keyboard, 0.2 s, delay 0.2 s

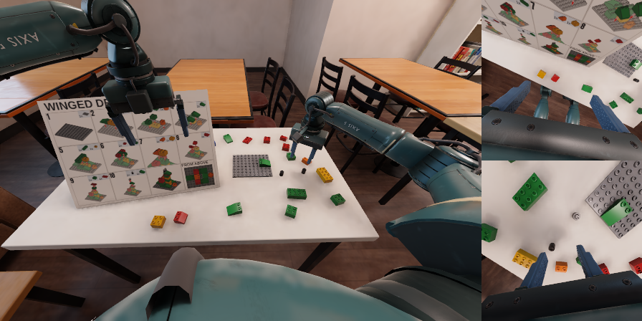R 227 423 464, 0 100 0, -85 0 53, 54. L -193 227 326, 0 100 0, 96 0 28, 110. Base. Head -16 44. Camera 503, 0 69 72, 100 0 0

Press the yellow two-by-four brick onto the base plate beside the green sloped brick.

R> d38 f12 s11 q15
